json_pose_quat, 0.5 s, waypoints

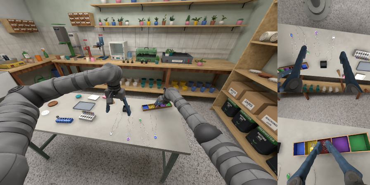R 800 -27 38, 42 35 -84, 43 -89 -16, 14. L 481 218 210, 0 0 -100, 0 100 0, 124. Camera 107 17 625, 81 16 -56, 19 -98 0
{"right": {"position": [0.800, -0.027, 0.038], "rotation": [0.136, -0.939, -0.191, -0.251], "gripper": 0.014}, "left": {"position": [0.481, 0.218, 0.210], "rotation": [0.000, 0.000, 1.000, 0.000], "gripper": 0.124}}

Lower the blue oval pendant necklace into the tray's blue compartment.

{"right": {"position": [0.759, -0.024, 0.063], "rotation": [0.142, -0.966, -0.078, -0.202], "gripper": 0.026}}
